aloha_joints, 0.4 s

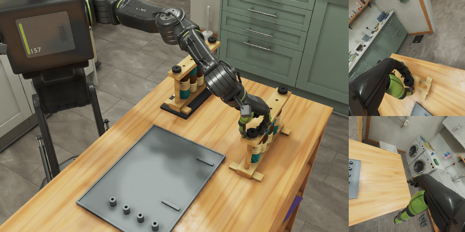R joints 91 33 -55 87 -121 100 -138, 580 -180 341, 0 0 -100, 100 0 0, 96, tips 15 -12 123, 21 106 124, 4 106 125, -13 107 122, -28 104 102. L joints 99 31 -114 33 73 -87 92, 633 491 182, 1 0 -100, 0 -100 0, 35, tips 15 -22 125, 24 -72 126, 6 -72 126, -10 -40 66, -22 -39 60. Torso joints 454. Base. Camera 1302 27 938, -71 24 -66, 34 94 -2
[1.733, 0.537, -1.983, 0.572, 1.274, -1.516, 1.609, 0.37, 0.015, -0.022, 0.125, 0.024, -0.072, 0.126, 0.006, -0.072, 0.126, -0.010, -0.040, 0.066, -0.022, -0.039, 0.060, 1.591, 0.573, -0.963, 1.520, -2.106, 1.748, -2.405, 1.00, 0.015, -0.012, 0.123, 0.021, 0.106, 0.124, 0.004, 0.106, 0.125, -0.013, 0.107, 0.122, -0.028, 0.104, 0.102, 0.454, 0.000, 0.000, 0.000]

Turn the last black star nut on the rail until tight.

[1.733, 0.537, -1.983, 0.572, 1.274, -1.516, 1.609, 0.13, 0.015, -0.025, 0.124, 0.024, -0.064, 0.126, 0.006, -0.063, 0.126, -0.010, -0.040, 0.066, -0.021, -0.039, 0.059, 1.591, 0.573, -0.963, 1.520, -2.106, 1.748, -2.405, 1.00, 0.015, -0.012, 0.123, 0.021, 0.106, 0.124, 0.004, 0.106, 0.125, -0.013, 0.107, 0.122, -0.028, 0.104, 0.102, 0.454, 0.000, 0.000, 0.000]
